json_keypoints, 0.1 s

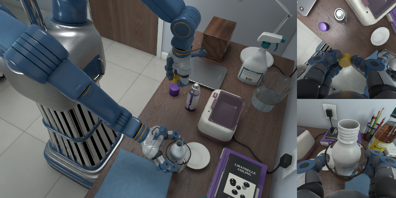R 651 -165 934, 90 9 -43, 11 -99 0, 70, tips 0 -48 116, 15 46 117, -16 44 117. L 555 48 1045, 1 0 -100, 77 -64 0, 16, tips 0 20 115, 16 -18 117, -16 -19 118. Camera 721 -500 1631, -28 56 -78, 88 47 1
{"right": {"points": [542.8, -176.2, 984.9, 646.0, -120.1, 933.5, 655.5, -209.7, 933.8], "thumb": [0.0, -47.8, 115.7], "index": [15.1, 46.0, 117.3], "middle": [-16.0, 43.7, 117.2]}, "left": {"points": [554.7, 47.1, 1165.4, 569.3, 36.1, 1045.4, 541.7, 59.0, 1045.3], "thumb": [0.0, 19.9, 115.3], "index": [15.5, -18.3, 117.4], "middle": [-15.8, -19.0, 117.9]}}

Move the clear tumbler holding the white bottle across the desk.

{"right": {"points": [512.3, -165.1, 984.4, 611.9, -108.0, 933.4, 626.1, -181.8, 933.5], "thumb": [0.0, -27.6, 111.9], "index": [15.4, 28.4, 114.3], "middle": [-15.7, 30.8, 115.4]}, "left": {"points": [554.4, 47.1, 1165.6, 563.4, 40.9, 1045.6, 547.1, 54.3, 1045.5], "thumb": [0.0, 16.3, 113.7], "index": [10.9, -15.2, 116.0], "middle": [-11.6, -15.1, 116.1]}}
